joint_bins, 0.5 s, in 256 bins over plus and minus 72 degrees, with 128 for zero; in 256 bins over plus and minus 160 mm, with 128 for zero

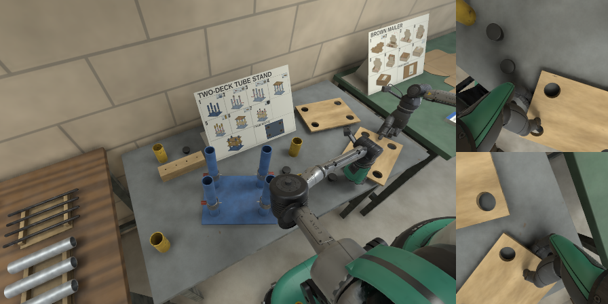R joints 83 72 -92 71 -74 79 -118, 457 -429 32, -33 73 -59, 24 -54 -80, 24, tips 15 27 125, 24 67 126, 6 65 125, -10 40 66, -22 39 59. L joints 77 0 -92 87 72 -71 168, 363 -232 32, -14 -80 -59, -10 -58 81, 24, tips 15 -26 125, 24 -67 126, 6 -65 125, -10 -40 66, -21 -39 59. Torso joints 214. Base. Camera 162 418 770, 57 -24 -79, -43 -90 -4

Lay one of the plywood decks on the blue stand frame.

128 128 128 128 128 128 128 45 128 134 129 128 128 128 128 127 127 128 128 128 128 128 128 128 128 128 128 128 128 128 47 128 122 128 128 128 128 128 129 128 128 128 128 128 128 128 128 128 128 128
